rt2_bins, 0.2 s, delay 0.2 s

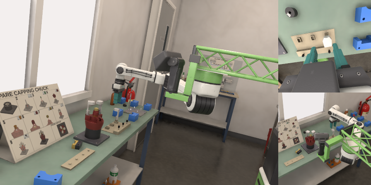R 875 -320 162, -1 0 -100, 1 -100 0, 44. Base. Camera 296 1124 564, 28 -94 -20, -93 -32 17

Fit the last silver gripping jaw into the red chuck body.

0 128 128 125 129 129 127 136 128 128 128
